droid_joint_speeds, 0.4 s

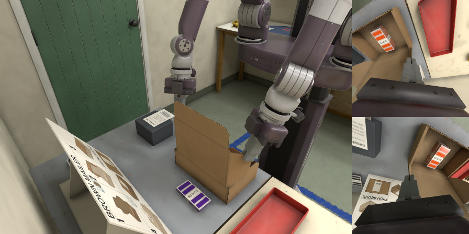R joints -2 33 26 91 34 18 -61, 522 -136 197, 24 18 -95, -52 85 3, 2. L joints -2 31 29 89 31 19 -59, 522 137 198, 24 -17 -95, 54 84 -2, 2. Torso joints 839. Base. Camera 960 357 643, -54 -62 -57, -74 67 -3

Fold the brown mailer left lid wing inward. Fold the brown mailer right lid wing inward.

[-0.19, 0.13, -0.34, 0.30, -0.65, -0.25, 1.42, 1.00, -0.20, 0.12, -0.33, 0.33, -0.72, -0.26, 1.50, 1.00, 0.000, 0.000, 0.000, 0.000]
